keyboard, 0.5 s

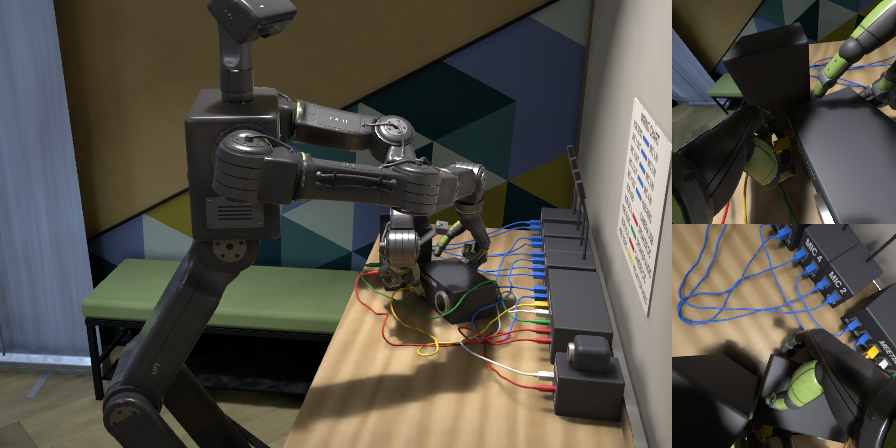R 272 708 1673, -51 85 11, 85 48 22, 70, tips 15 5 124, 24 89 125, 6 89 125, -10 41 66, -21 39 60. L 177 763 1620, 37 91 20, 38 5 -92, 8, tips 17 -30 107, 18 -62 109, 6 -45 62, -10 -43 56, -22 -42 51. Base. Camera 794, 0 35 94, 100 0 0

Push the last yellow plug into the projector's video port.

L> x8 thumb 0 2 1 index -1 -2 1
